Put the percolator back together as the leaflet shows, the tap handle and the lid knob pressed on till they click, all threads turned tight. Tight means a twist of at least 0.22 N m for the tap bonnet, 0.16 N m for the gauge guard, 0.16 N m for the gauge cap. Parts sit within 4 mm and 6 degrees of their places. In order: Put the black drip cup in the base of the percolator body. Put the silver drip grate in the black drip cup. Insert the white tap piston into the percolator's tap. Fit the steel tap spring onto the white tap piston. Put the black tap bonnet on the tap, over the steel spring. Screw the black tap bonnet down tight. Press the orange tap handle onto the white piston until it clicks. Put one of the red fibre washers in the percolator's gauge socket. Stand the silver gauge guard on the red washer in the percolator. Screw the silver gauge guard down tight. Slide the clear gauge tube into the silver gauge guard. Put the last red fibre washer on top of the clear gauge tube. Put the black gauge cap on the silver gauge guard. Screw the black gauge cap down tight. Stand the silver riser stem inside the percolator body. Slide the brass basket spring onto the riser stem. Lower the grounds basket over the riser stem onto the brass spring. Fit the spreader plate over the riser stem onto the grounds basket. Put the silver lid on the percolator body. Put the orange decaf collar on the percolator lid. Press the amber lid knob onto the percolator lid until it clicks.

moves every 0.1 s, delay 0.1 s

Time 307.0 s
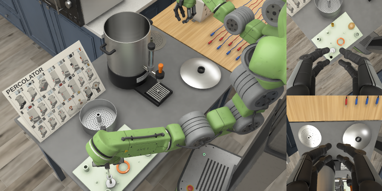C554 R559746555500600500574500433012t519486646i518514647m482514647r482486646e607703498 L474751362496596529599500513024t518520647i518480646m482481647r482520647e547708368

L499507489
hold
hold
hold
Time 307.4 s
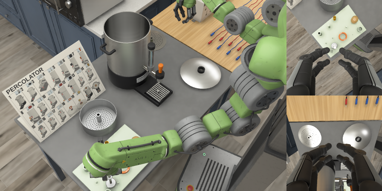C554 R559746555500600500574500433012t519486646i518514647m482514647r482486646e607703498 L472754355496596528599500514024t518520647i518480646m482481647r482520647e545709366

hold
hold
L501500501
L501500502
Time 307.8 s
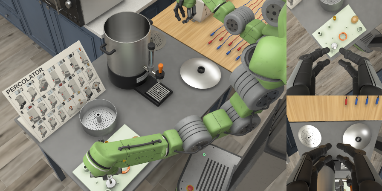C554 R559746555500600500574500433012t519486646i518514647m482514647r482486646e607703498 L472754356496596527599500514024t518520647i518480646m482481647r482520647e545709366

hold
hold
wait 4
L502506502
L502513503
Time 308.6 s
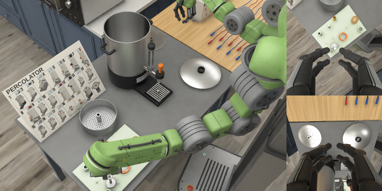C554 R559746555500600500574500433012t519486646i518514647m482514647r482486646e607703498 L472754356496596527599500514024t518520647i518480646m482481647r482520647e546709366

L502516503500501500500
L501513501
L501507500
hold
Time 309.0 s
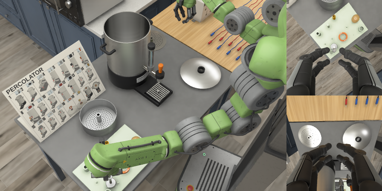C554 R559746555500600500574500433012t519486646i518514647m482514647r482486646e607703498 L472760357497596527599500513024t518520647i518480646m482481647r482520647e546712367

hold
Lt500497500i500502500m500503500r500497500
Lt500495500i500504500m500505500r500495500
L501500500t500495500i500504500m500505500r500495500
Lt500495500i500504500m500505500r500495500
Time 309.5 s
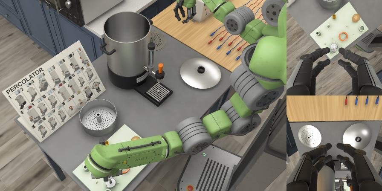C554 R559746555500600500574500433012t519486646i518514647m482514647r482486646e607703498 L473760357496596527599500513020t518517647i518482646m482483647r482518647e546713367

Lt500495500i500504500m500505500r500495500
Lt500495500i500504500m500505500r500495500
Lt500495500i500505500m500505500r500494500
Lt500499500i500505500m500505500r500494500
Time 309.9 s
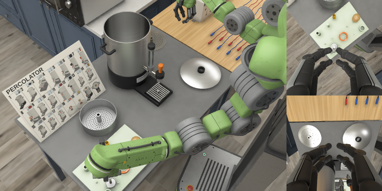C554 R559746555500600500574500433012t519486646i518514647m482514647r482486646e607703498 L472761357496596527599500513009t518511647i518487646m482489647r482512647e546713367

Li500499500m500505500r500494500
Lt500495498i500505498m500504498r500496498
Lt500489495i500513494m500511494r500489494
Lt500484492i500521490m500518489r500482489
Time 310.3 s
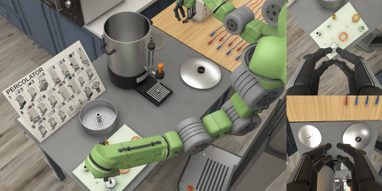C554 R559746555500600500574500433012t519486646i518514647m482514647r482486646e607703498 L472761357496596527599500513008t518511647i518487647m482493647r482507647e546713367

Li500523489m500519489r500481489
Lm500518490
hold
hold
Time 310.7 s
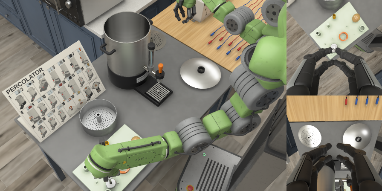C554 R559746555500600500574500433012t519486646i518514647m482514647r482486646e607703498 L472761357496596527599500513004t518509646i518489646m482495645r482505645e546713367

L501488501
L501477503
L499467512
L498463524
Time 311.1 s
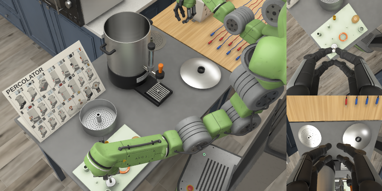C554 R559746555500600500574500433012t519486646i518514647m482514647r482486646e607703498 L472756357496596527599500513004t518509646i518489646m482495645r482505645e546710367

L495460536
L494462544
L493465548
L493467549
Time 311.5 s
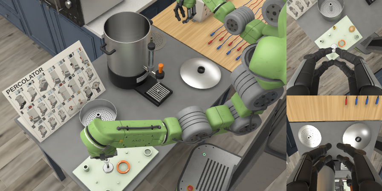C554 R559746555500600500574500433012t519486646i518514647m482514647r482486646e607703498 L470742371496596527599500513004t518509646i518489646m482495645r482505645e545701371

L493469550
L493471551
L493471551
L493471551
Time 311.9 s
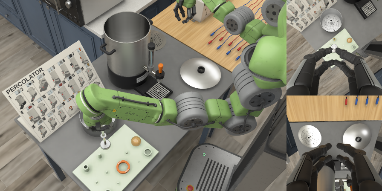C554 R559746555500600500574500433012t519486646i518514647m482514647r482486646e607703497 L467729391496596527599500513004t518509646i518489646m482495645r482505645e542693379

L493471551
L494471551
L495470551501499501500
L495470551
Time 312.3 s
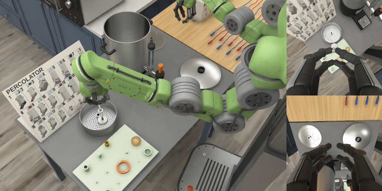C554 R559746555500600500574500433012t519486646i518514647m482514647r482486646e607703497 L463718412497596527599500513004t518509646i518489646m482495645r482505645e538684387

L496469550
L497467549
L499466548
L500465547
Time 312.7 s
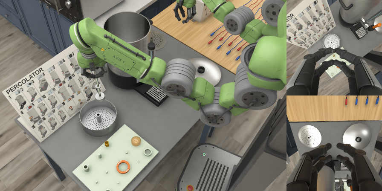C554 R559746555500600500574500433012t519486646i518514647m482514647r482486646e607703497 L461705434496596527599500514004t518509646i518489646m482495645r482505645e532673397

L502464546
L504463546
L507464547
L510466547
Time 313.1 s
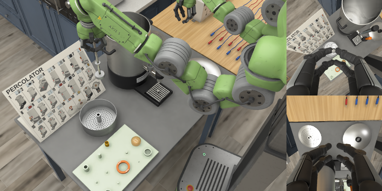C554 R559746555500600500574500433012t519486646i518514647m482514647r482486646e607703497 L461691453496596527599500514004t518509646i518489646m482495645r482505645e528662407

L514469548
L518473548
L522478549
L525483549e500502534
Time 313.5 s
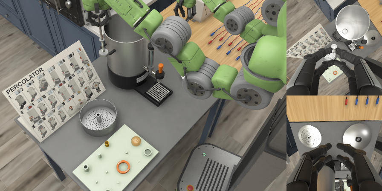C554 R559746555500600500574500433012t519486646i518514647m482514647r482486646e607703497 L466679474496596527599500514004t518509646i518489646m482495645r482505645e527651419

L528488550e502507535
L530494550e507503533
Re499499501 L531498548e512496529
Re499502501 L531501544e513498527
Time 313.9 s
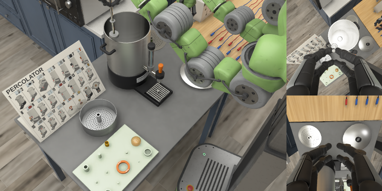C554 R559746555500600500574500433012t519486646i518514647m482514647r482486646e608702497 L476674495496596527599500514004t518509646i518489646m482495645r482505645e530650432

L527504537
L521506528
L513511516
L506514506
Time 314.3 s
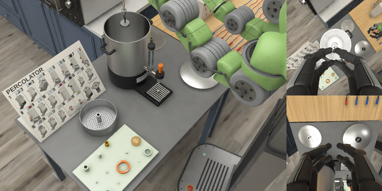C554 R559746555500600500574500433012t519486646i518514647m482514647r482486646e608703497 L487676512496596527599500514004t518509646i518489646m482495645r482505645e535649441

L503522500
L501530497
L501535497
L501535498
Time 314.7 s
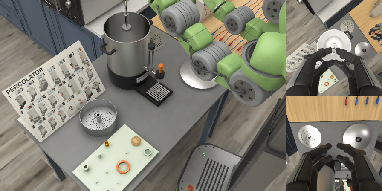C554 R559746555500600500574500433012t519486646i518514647m482514647r482486646e607703497 L488684514496596527599501514004t518509646i518489646m482495645r482505645e536657442

L502535498
L502536498
L501536497
L500535497
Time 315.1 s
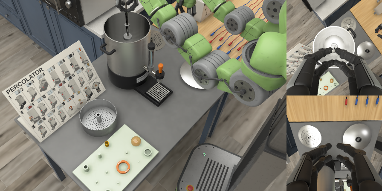C554 R559746555500600500574500433012t519486646i518514647m482514647r482486646e608703497 L489700514496596527599500514004t518509646i518489646m482495645r482505645e537669441

L501535497
L501535498e501527498
Re499498501 L501535498e501526498
L501533498e501523498
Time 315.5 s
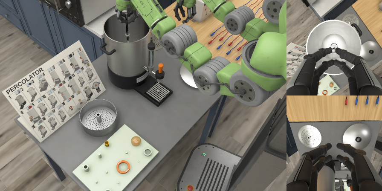C554 R559746555500600500574500433012t519486646i518514647m482514647r482486646e607703497 L488714514496596527599500514004t518509646i518489646m482495645r482505645e538680440

Re499497501 L501528498e501518498
L501521498
L501510498
hold
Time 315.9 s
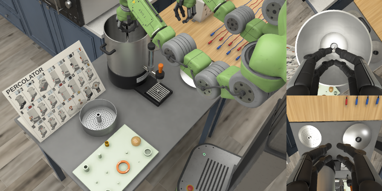C554 R559746555500600500574500433012t519486646i518514647m482514647r482486646e608702497 L488727514496596527599500514004t518509646i518489646m482495645r482505645e538689439

hold
L501499498
hold
hold
L501499497
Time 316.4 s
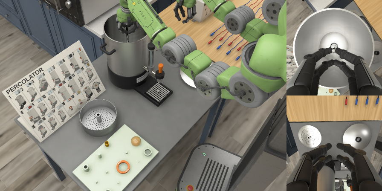C554 R559746555500600500574500433012t519486646i518514647m482514647r482486646e608702497 L488728514496596527599501514004t518509646i518489646m482495645r482505645e539689439

L501499496
hold
hold
L501498498
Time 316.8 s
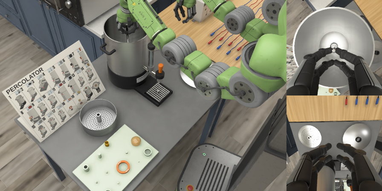C554 R559746555500600500574500433012t519486646i518514647m482514647r482486646e608702497 L488728513496596527599501514004t518509646i518489646m482495645r482505645e539690439

hold
hold
hold
hold
